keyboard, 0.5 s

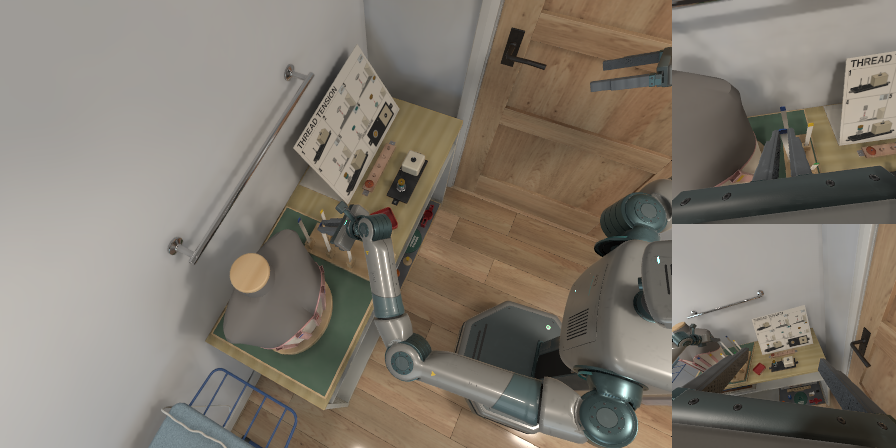R 561 940 762, -81 50 32, 54 38 76, 128. L -192 1223 500, -63 70 33, 46 0 89, 14. Base. Camera 1571, -12 92 38, 99 13 0

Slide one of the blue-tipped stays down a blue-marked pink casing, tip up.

L> d18 r74 s81 e3 x14
